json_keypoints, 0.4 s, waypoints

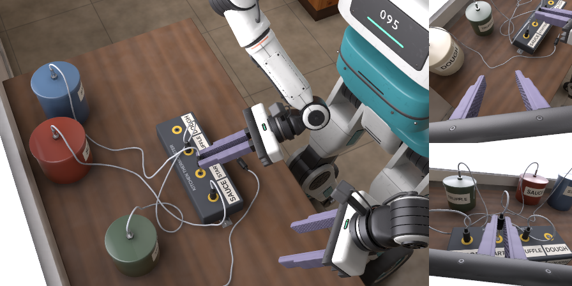R 526 -84 103, 88 -32 -35, -34 -94 0, 13. L 523 213 205, 33 -48 -81, -82 -57 0, 60. Camera 849 465 1110, -30 -47 -83, -83 55 -1
{"right": {"points": [420.5, -45.7, 145.4, 531.8, -68.4, 103.4, 520.6, -99.4, 103.3]}, "left": {"points": [482.8, 270.8, 301.6, 489.7, 189.8, 204.6, 555.8, 235.4, 204.5]}}

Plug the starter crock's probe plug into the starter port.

{"right": {"points": [420.2, -45.4, 139.9, 529.6, -74.4, 98.8, 522.8, -93.2, 98.8]}, "left": {"points": [482.9, 270.8, 301.4, 489.8, 189.9, 204.4, 555.9, 235.4, 204.3]}}
